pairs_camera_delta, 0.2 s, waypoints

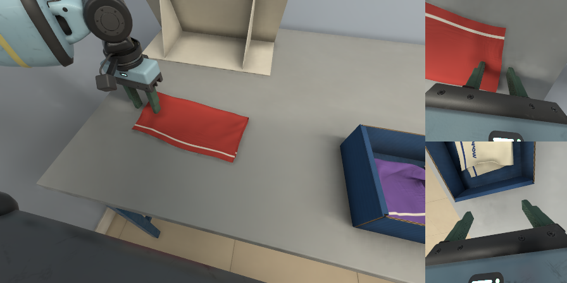R 581 76 252, 0 56 83, 23 -80 55, 100. L -166 -92 492, 4 58 81, -93 -28 25, 45. Base. Head 14 55. Camera 364, 0 -57 -82

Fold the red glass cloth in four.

R: position x=+0 y=+0 z=+1 | L: position x=+5 y=+4 z=+2 rotation rx=-0.5 ry=+0.0 rz=+0.0 grip=-10 | base forward=+0 left=+0 turn_left=+0.0
